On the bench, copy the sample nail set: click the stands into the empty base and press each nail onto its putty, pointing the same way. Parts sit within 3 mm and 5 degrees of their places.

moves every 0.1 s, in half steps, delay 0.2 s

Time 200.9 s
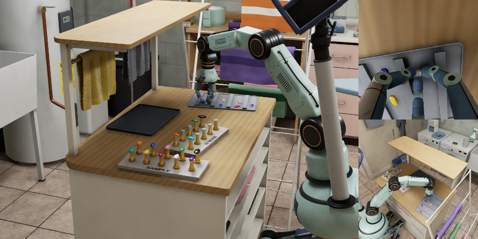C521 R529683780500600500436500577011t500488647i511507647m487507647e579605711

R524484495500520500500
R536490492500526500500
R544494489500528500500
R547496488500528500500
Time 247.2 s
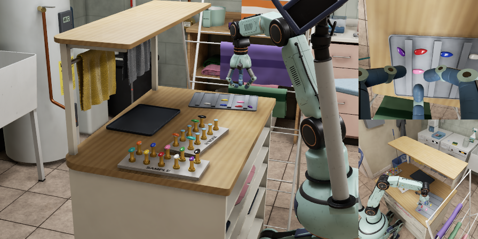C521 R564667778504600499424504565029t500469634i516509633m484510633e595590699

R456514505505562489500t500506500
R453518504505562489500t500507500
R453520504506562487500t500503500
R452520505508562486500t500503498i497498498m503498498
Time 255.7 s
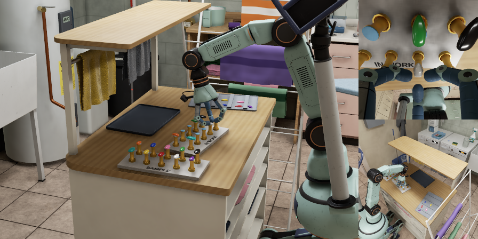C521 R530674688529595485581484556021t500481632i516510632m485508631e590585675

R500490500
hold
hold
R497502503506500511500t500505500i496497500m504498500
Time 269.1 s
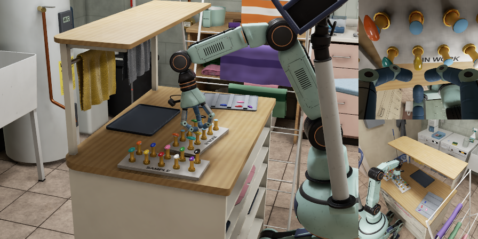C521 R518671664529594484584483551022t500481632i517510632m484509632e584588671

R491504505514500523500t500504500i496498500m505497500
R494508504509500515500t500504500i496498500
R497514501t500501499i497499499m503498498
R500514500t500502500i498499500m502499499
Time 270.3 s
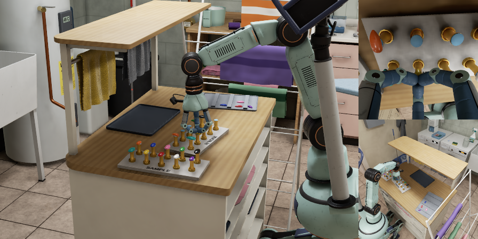C521 R515675666509599494587495550000t500491630i506504630m493504630e591584670

Rt500501500i498499499
hold
R502500501t500498501i501501500m499500500
R502492501t500493502i507504502m494503502
R500484500t500490503i510506503m490506502
R501476503t500491502
R509478526501498498500m494504501
R516482553500496496500
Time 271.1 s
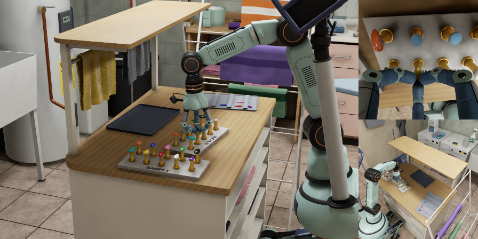C521 R516674666509599494587495550007t500487631i509505630m491505631e592584670

R524488576497496492500i501501500
R528496591497494492500
R530500598497492492500
R530502596498494490500
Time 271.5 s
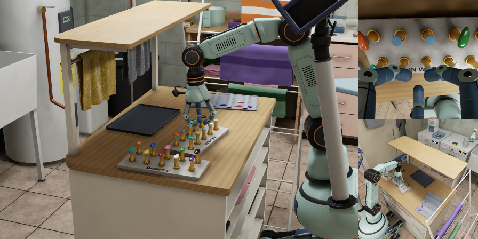C521 R519669676513599494585492552023t500480633i516510633m483510632e594583672

R530506596500494491500
R531508599499494493500
R531506599499494493500
R530508596499496493500
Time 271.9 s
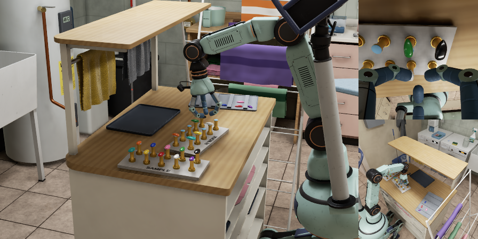C521 R526670698519598492582489556023t500480633i517510633m483510632e592584675

R529510593499496493500
R531510599499494493500
R530510596499494493500
R530510596499496493500
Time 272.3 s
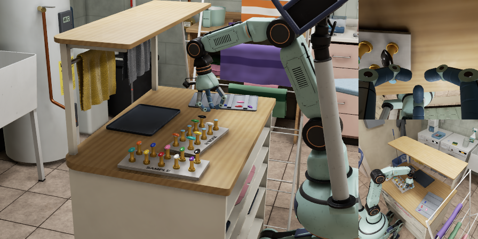C521 R532672719524597490579486559023t500480633i517510633m483510632e588587681

R530512596498496495500
R530514596498494495500
R529514595499494493500
R529514593497494492500
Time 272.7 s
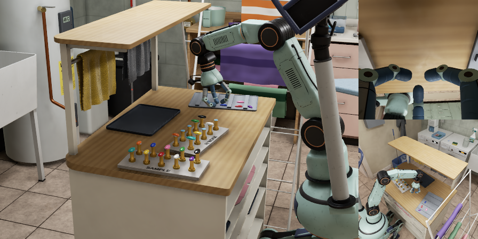C521 R539674741529595489577484562023t500480633i517510633m483510632e583592691

R529516589497494492500
R526516581499494493500
R521516568499494493500
R517516557499496493500
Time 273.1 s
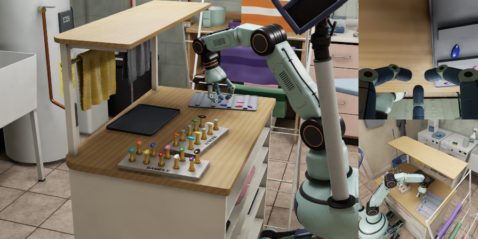C521 R546677761534593488573482566023t500480633i517510633m483510632e579600704

R512514542
R510512528500498500500
R507506514
R502504505
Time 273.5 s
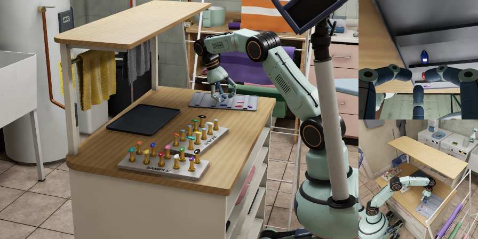C521 R550680774539591487570480568023t500480633i517510633m483510632e577609714

hold
hold
R498510499500492500500
R498520499500486500500
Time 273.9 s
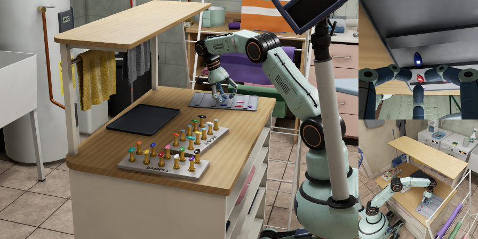C521 R550681776538592488570480569023t500480633i517510633m483510632e577609715

R497522501500486500500
R500520500500488500500
R500516500
R500512500500498500500
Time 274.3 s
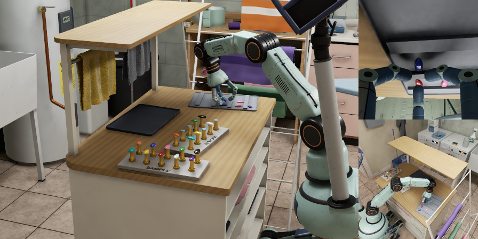C521 R550684776539591490564480574023t500480633i517510633m483510632e576609714

hold
hold
hold
Rt500505500i496497500m504497500
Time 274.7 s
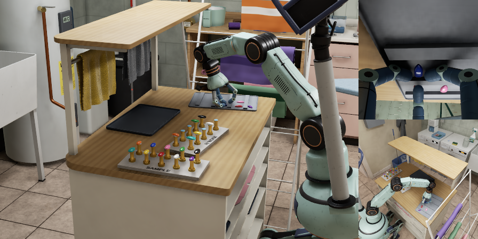C521 R550687776539592492562480576023t500481632i517510632m483510632e576610714

hold
Rt500505500
Rt500499500i500499500m501500500
Rt500501498i497498497m502499498
Ri497497497m502499498
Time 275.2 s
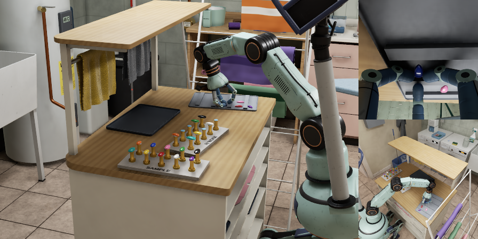C521 R550687776539592492562480576015t500485633i514509633m487507632e576610714

Rt500503498i496497498m503498498
Rt500503499i497497499
Ri498497499
hold
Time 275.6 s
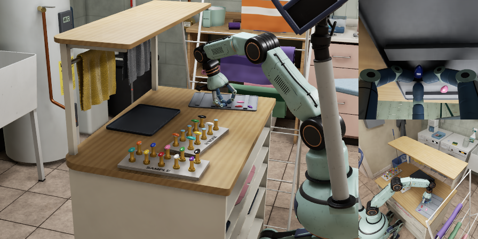C521 R550687776540591492562480576013t500484632i513509632m489506631e576610714

R500498500i498496498
R500494500
R500488500
R500482500
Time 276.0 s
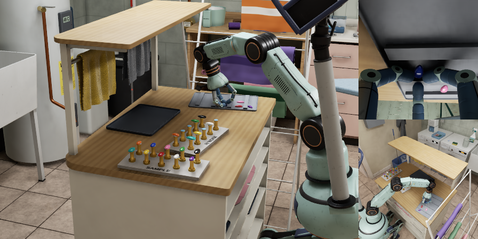C521 R550687776540591492562480576012t500484633i512509632m490506630e576610714

R495478491
R488472473
R477470448500502500500
R468470427500508500500
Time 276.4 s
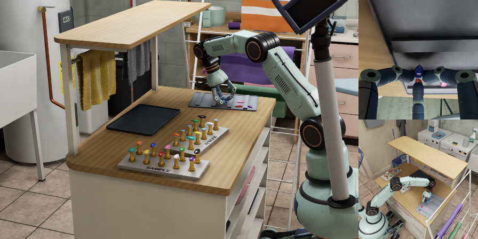C521 R549683775539592492562480576012t500484633i513509632m490506630e576608713

R462474416500510500500
R460476411500510500500
R461480409500508500500
R459482408500508500500
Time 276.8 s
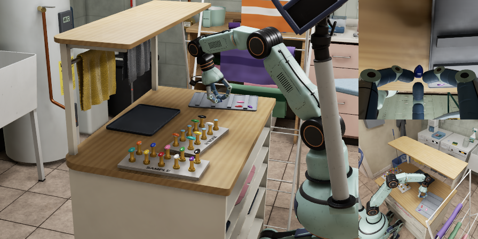C521 R542676759539592490566480573012t500484633i513509632m490506630e577602705

R457484407498508499500
R459486408497508501500i499495498
R459488408497508501500
R458488406500508500500
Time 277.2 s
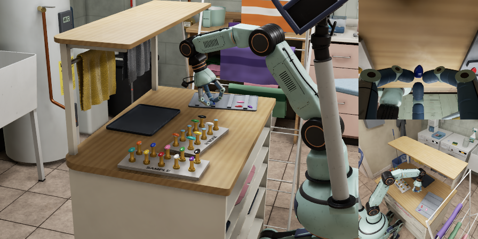C521 R534673738539591488570479569012t500484633i513509632m490506630e576598695

R459490408500506500500
R459490408497506501500
R459492408497508501500
R458494406500508500500
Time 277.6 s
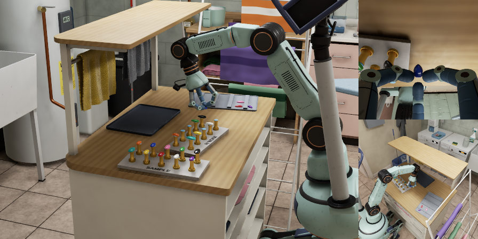C521 R525670717538592487573480565013t500484633i514508633m490506630e576595687

R458494406500508500500
R459494408498508499500
R461496413497508501500
R464498417497510501500
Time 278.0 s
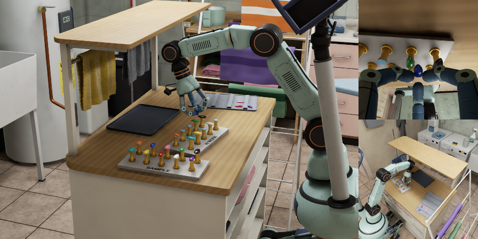C521 R516668696537592485577479561013t500484633i514508633m490506630e574595681

R467500425498508499500
R471502437500506500500
R478504451500506500500
R485504463
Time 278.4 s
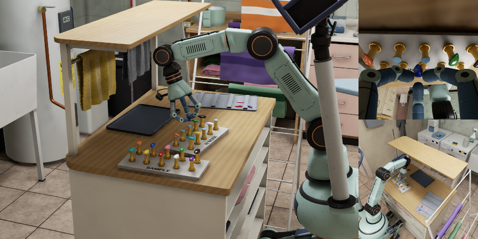C521 R508668679536591482580479556013t500484633i514508633m490506630e570597677

R491504476
hold
R498500499
hold
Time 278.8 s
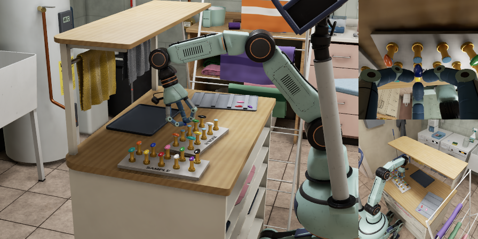C521 R505669672536591481581479555013t500484633i514508633m490506630e568598674

hold
R502512501
R503522499498500499500
R501522498
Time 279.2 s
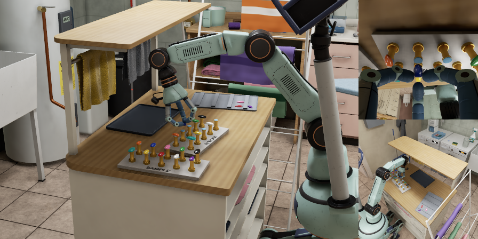C521 R505669672536591481581480555013t500484633i514508633m490506630e567598674

R500518500
R500512500500502500500
R500510500
R500508500
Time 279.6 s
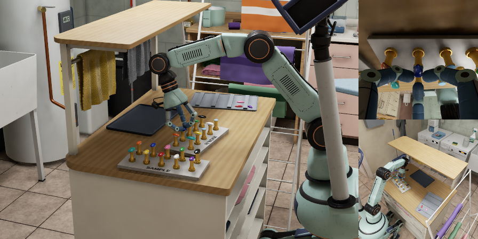C521 R505674672536591480581480555013t500484633i514508633m490506630e567599674

R500506500
R500506500
hold
hold
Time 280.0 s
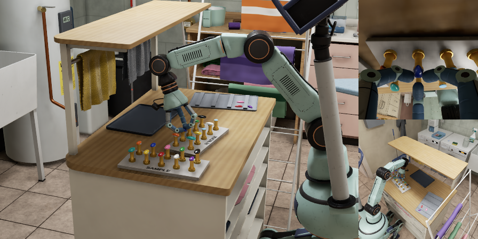C521 R505675671536591480582480554013t500484632i514508632m490506630e566599675

Ri497498498
hold
R499502502
R499504502t500501499i498498499m499501501
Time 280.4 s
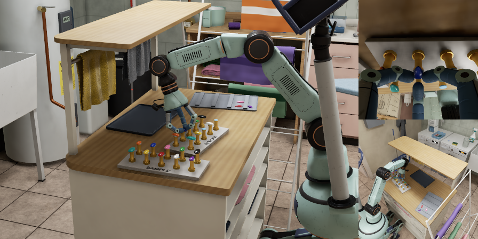C521 R505675671536591480582480554012t500485632i513508632m490506630e566599675

hold
Ri498497499
Rt500502500
Rm501500500
Rt500501500
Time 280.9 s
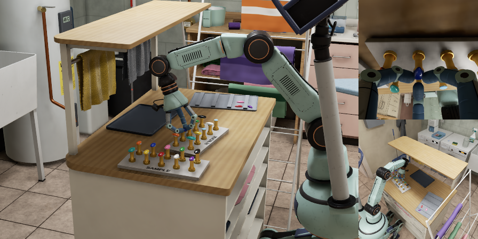C521 R505675671536591480581480554012t500485632i512508632m490506631e566599675

Ri499499500m500499500
Rt500499500i501500500m498501500
Rt500496500i503502500m496502500
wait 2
R500498500m498501501
R501490498i501500500m498501501
R501484498
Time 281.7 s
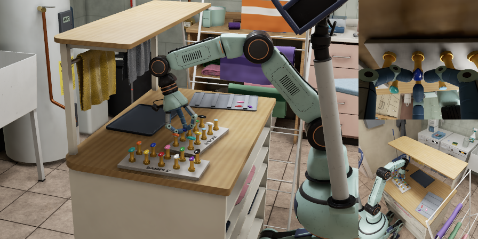C521 R505676672536591480582480554018t500482632i514510632m486508631e566599675

R500478500t500500501i501499500
R500478500m499501501
R500486500
hold
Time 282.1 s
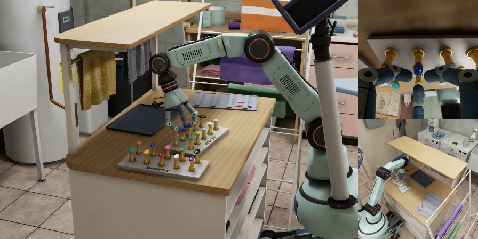C521 R505673672536591480582480554021t500481632i516510632m485509632e567599674

hold
hold
R497500503509500515500t500505500i496498500m504497500
R491502505519498528500
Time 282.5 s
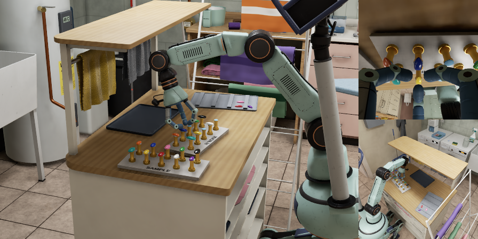C521 R505671672536591480582480554021t500481633i516509632m484510632e567598674

R492500503521498533500t500505500i496498500m504497500
R492502503520500530500t500504500i496498500m504498500
R497508503512500518500t500499500i500499500m501500500
R499514502t500502499i497498499m504498498
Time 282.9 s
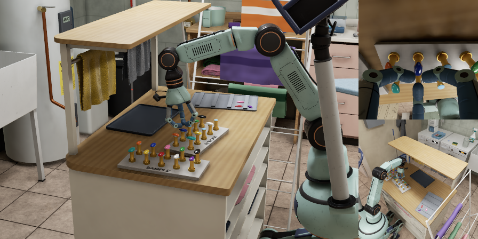C521 R503671673521597490584488553013t500486633i513508632m487507633e575593672

R497514501501500503500t500502500i498498500m502499500
R500512500t500502499i498499499m503498499
R501510498t500504498i496498497m504497497
R500510500t500501500i499500500m501499500
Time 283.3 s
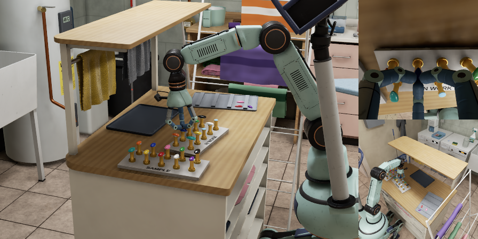C521 R502674673512599495585492552006t500489632i510505632m491505632e579590672

R500508500t500502499i497498498m503499498
R502508501t500503499i496497498m504498498
hold
hold
R502500501t500502500
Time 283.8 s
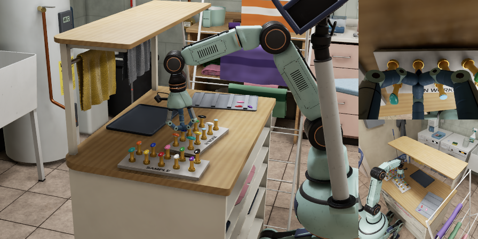C521 R502675673511599495585493552000t500491630i507504630m493504630e578590672

R502494501t500499501i500501500m500500499
R502484501t500493502i506504502m494503501
R503476503t500489503i510506503m490506502
R515480526499498497500t500490501m491506502
R530486552499496497500
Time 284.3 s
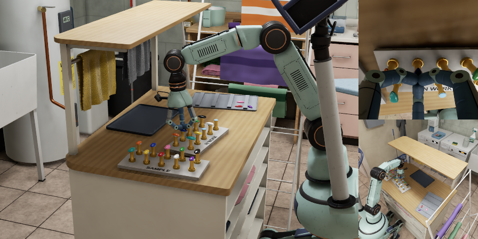C521 R502674673512599495585492552001t500491631i507504630m493504630e579590672

R543494573499492497500t500498500i503502500
R551498583500490496500
R553502590499490493500m499500500
R553504590499490493500
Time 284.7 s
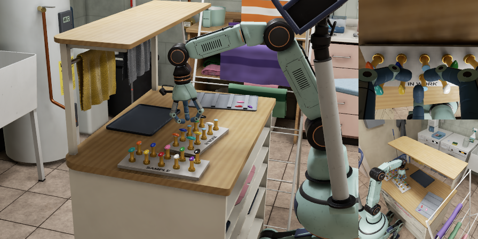C521 R508670683513599495583492555023t500480632i516509633m484510632e583588674

R554504591500492496500
R553504588500492496500
R555506589500492496500
R554508591500492496500
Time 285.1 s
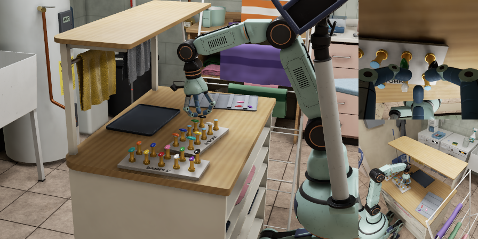C521 R520671703517598495578489561024t500480633i517510632m483510632e587586677

R554508591500492496500
R553508588500492496500
R553508588500492496500
R553510590501492494500
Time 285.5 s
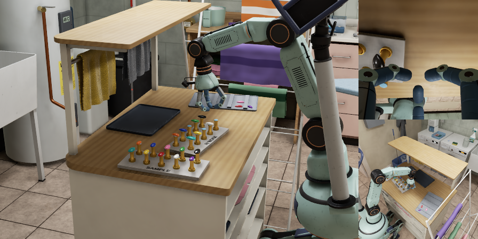C521 R532673723521598495574488566024t500480633i517510632m483510632e589587681

R553510590501492494500
R553510588500492496500
R555510589500492496500
R553512588500492496500
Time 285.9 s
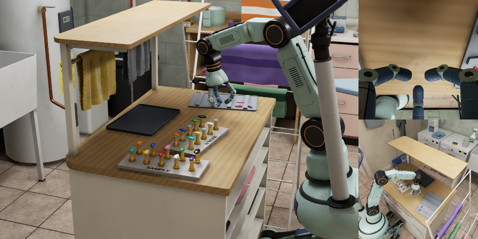C521 R544674743524597495570486570024t500480633i517510632m483510632e588589688

R553512590500492496500
R553512590500492496500
R550512585498490495500
R546514579498490495500
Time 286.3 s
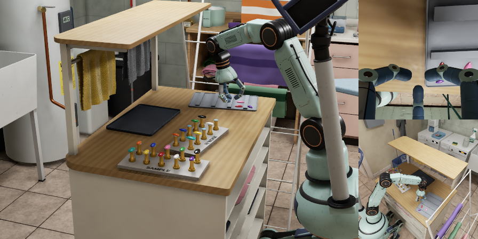C521 R556677763527596495565485575024t500480633i517510632m483510632e587593698

R539512565500492496500
R533510554500494496500
R524510541
R518510529
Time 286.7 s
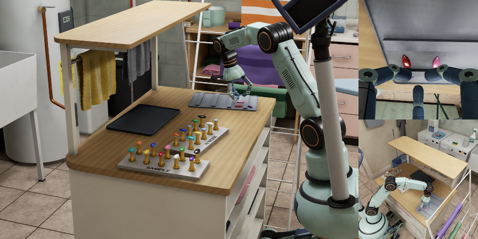C521 R566680781531595495559485579024t500480633i517510632m483510632e586599710

R511504516
hold
R498500499
hold
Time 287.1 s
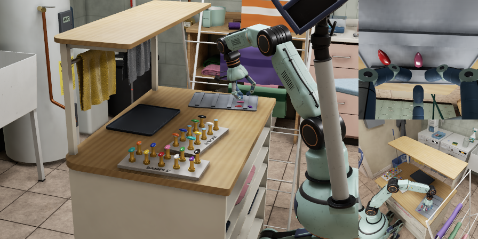C521 R570681787532595495558484580024t500480633i517510632m483510632e587602714

R500502500
R500512500
R498522499
R498522499
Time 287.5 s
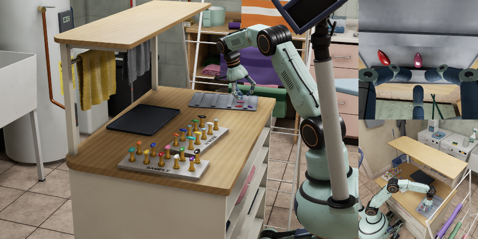C521 R570681787532595496558484580024t500480633i517510632m483510632e587602714

R498520499
R498516499
R500512500
hold
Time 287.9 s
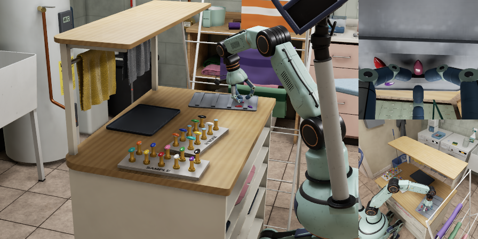C521 R570686787532595496558484580024t500480633i517510632m483510632e586603715

hold
Rt500505500i496498500m504498500
hold
R500502500i496498500m504498500
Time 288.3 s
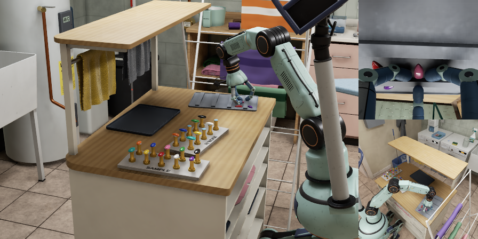C521 R570687787532595496558484580024t500480632i517510632m483510632e586604715

R500502500t500499500i500499500m500499500
Rt500501499i498497498m502499499
Rt500502498i497497497m502499498
Ri497497498
